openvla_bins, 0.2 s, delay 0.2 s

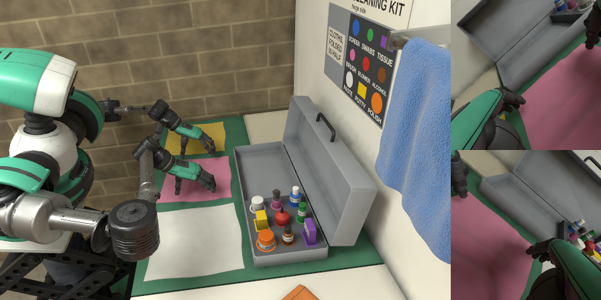R -102 128 1045, 15 81 56, 98 -20 3, 96, tips 15 -12 123, 21 106 124, 4 106 125, -13 107 122, -28 104 102. L -108 17 1214, 16 83 53, -99 10 14, 96, tips 16 13 123, 21 -106 124, 4 -107 125, -13 -107 122, -28 -104 103. Base. Camera 707, -10 -83 -55

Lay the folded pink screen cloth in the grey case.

132 133 131 129 128 128 255 128 128 128 128 128 128 128 128 128 128 128 128 128 128 128 132 133 131 127 126 128 255 128 128 128 128 128 128 128 128 128 128 128 128 128 128 128 128 128 128
